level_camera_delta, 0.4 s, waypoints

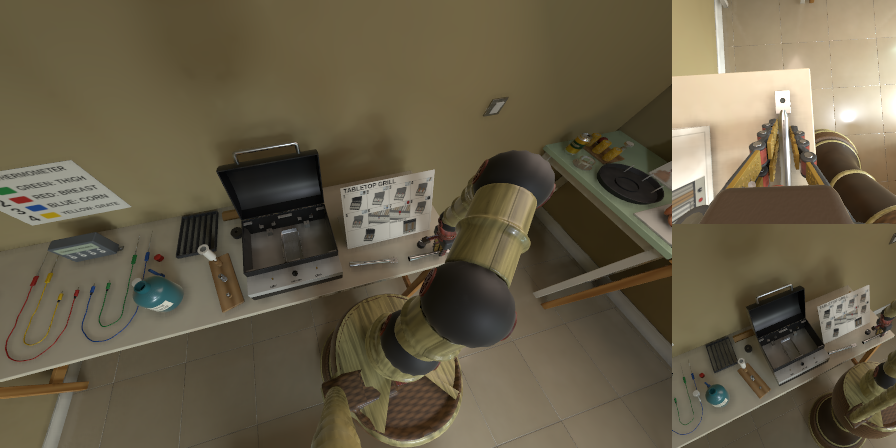R 471 926 439, 24 97 4, 23 -2 -97, 18. Base. Camera 953, 0 85 53, 100 0 0

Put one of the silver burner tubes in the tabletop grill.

R500474501500500500482 B500500500
